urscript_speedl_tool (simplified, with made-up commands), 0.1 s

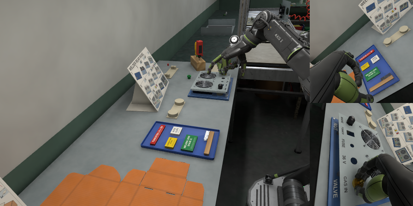R 438 623 1553, -2 100 -2, -78 -3 -62, 12, tips 13 33 124, 24 59 125, 6 61 126, -10 40 64, -21 39 57. L 276 361 888, 1 100 0, 93 -1 -37, 61, tips 14 -6 125, 19 -31 88, 4 -132 119, -9 -33 67, -19 -34 62. Base. Camera 690, -3 47 88, 100 7 0

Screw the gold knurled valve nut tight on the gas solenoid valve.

right: speedl(in_tool([0.000, 0.000, 0.000, 0.00, 0.00, 0.00]), a=5)
right: rq_move(254)
right: set_thumb([0.000, 0.000, 0.000])
right: set_index([0.000, 0.000, 0.000])
right: set_middle([0.000, 0.000, 0.000])
right: set_ring([0.000, 0.000, -0.013])
right: set_little([0.001, 0.010, -0.013])
left: speedl(in_tool([0.000, 0.000, 0.000, 0.00, 0.00, 0.00]), a=5)
left: rq_move(93)
left: set_thumb([0.000, 0.000, 0.000])
left: set_index([0.000, 0.000, 0.000])
left: set_middle([0.000, 0.000, 0.000])
left: set_ring([0.000, 0.000, 0.000])
left: set_little([0.000, 0.000, 0.000])
set_base([0.000, 0.000, 0.00])
